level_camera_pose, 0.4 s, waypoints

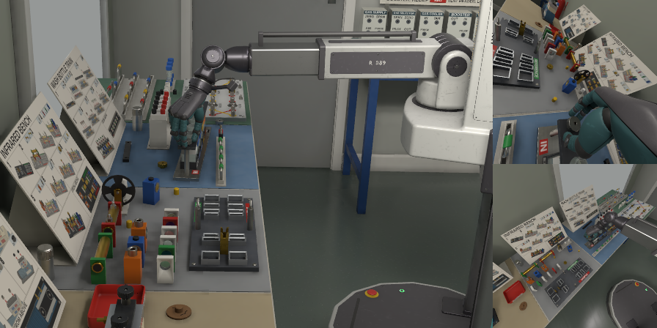R -133 734 1937, 0 100 2, -64 2 -77, 29, tips 15 27 122, 24 70 123, 6 70 123, -9 31 78, -18 32 69. Base. Camera 849, 1 38 92, 100 -3 0
R467683734500600502436502423029t500500500i500500500m500500500r500500500l500500500 B500500500

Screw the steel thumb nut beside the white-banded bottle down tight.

R466683734499600500473500404020t500506500i499497500m500499500l500500501
